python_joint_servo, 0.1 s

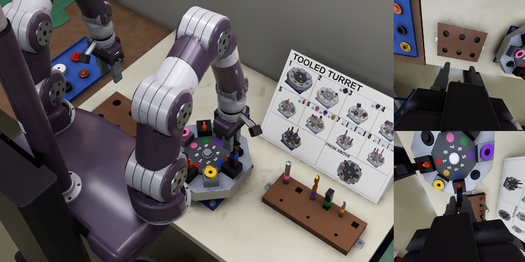R joints -9 17 41 104 0 18 -82, 372 -142 212, 0 0 -100, 100 1 0, 16. L joints 17 10 32 118 1 20 -18, 331 273 258, 0 0 -100, 1 -100 0, 45. Torso joints 851. Base. Camera -343 -682 1362, 46 43 -77, 64 -76 -4
right.servo_j([-0.151, 0.289, 0.715, 1.821, -0.005, 0.318, -1.427])
right.gripper.move(0.016)
left.servo_j([0.303, 0.173, 0.563, 2.065, 0.012, 0.341, -0.308])
left.gripper.move(0.045)
torso.move(0.851)
base.move(0.000, 0.000, 0.000)

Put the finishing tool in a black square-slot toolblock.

right.servo_j([-0.150, 0.302, 0.721, 1.815, -0.006, 0.305, -1.426])
right.gripper.move(0.007)
